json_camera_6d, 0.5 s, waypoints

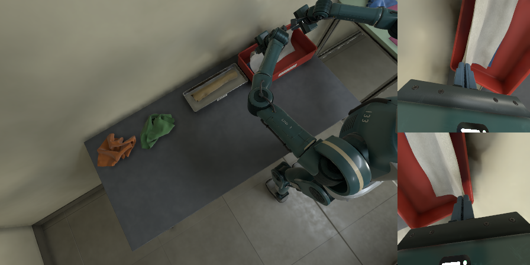R 468 -519 1157, -16 -9 98, -53 -83 -16, 2. L 287 -397 1138, -15 -10 98, 52 84 16, 2. Base. Camera 1133, -9 -30 -95
{"right": {"position": [0.468, -0.519, 1.157], "rotation": [-0.833, 0.546, -0.085, -0.529, -0.833, -0.163], "gripper": 0.002}, "left": {"position": [0.287, -0.397, 1.138], "rotation": [0.839, -0.540, 0.070, 0.525, 0.836, 0.161], "gripper": 0.002}, "base": [0.000, 0.000, 0.000]}

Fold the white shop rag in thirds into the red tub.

{"right": {"position": [0.456, -0.530, 1.198], "rotation": [-0.834, 0.547, -0.080, -0.507, -0.815, -0.280], "gripper": 0.002}, "left": {"position": [0.276, -0.409, 1.179], "rotation": [0.840, -0.539, 0.062, 0.504, 0.817, 0.280], "gripper": 0.000}, "base": [0.000, 0.000, 0.000]}
